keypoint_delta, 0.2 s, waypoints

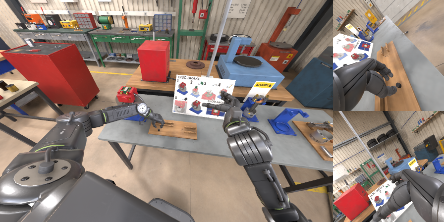R 177 266 317, -51 23 83, 84 -9 54, 81, tips 13 -10 103, 18 89 104, 3 90 105, -11 90 102, -24 88 86. L -56 617 449, 0 100 0, -99 0 -11, 22, tips 13 -22 105, 20 -56 106, 5 -57 106, -8 -34 55, -18 -33 50. Base. Camera 1458, 0 72 69, 100 0 0

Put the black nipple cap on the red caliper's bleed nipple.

R500500500500500501500500501 L501505500495500500504500501t500500500m500500500r500500500l500500500 B500500500
